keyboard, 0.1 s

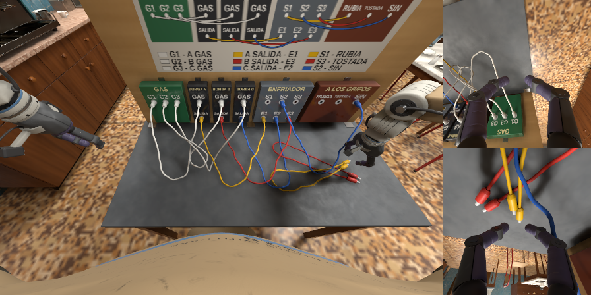R 535 508 315, 32 94 10, -31 0 95, 28, tips 0 -22 146, 0 22 146. L -362 327 247, 4 98 21, -99 0 17, 27, tips 0 22 146, 0 -22 146. Base. Head 0 54. Camera 568, 0 81 58, 100 0 0

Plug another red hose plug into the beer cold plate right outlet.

R> a1 x1
